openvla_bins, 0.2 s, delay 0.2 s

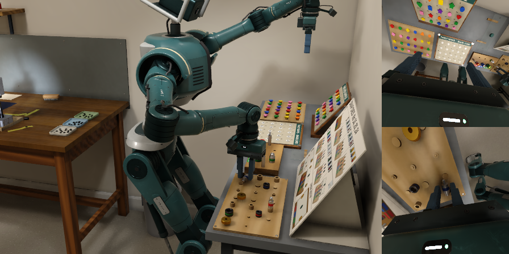R 174 153 1373, 1 93 36, -89 -16 42, 24. L 458 -314 1692, 1 93 36, -26 35 -90, 110. Base. Camera 655, -1 -93 -36

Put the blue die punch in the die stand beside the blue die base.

128 129 128 128 128 128 56 128 128 128 128 128 128 255 128 128 128
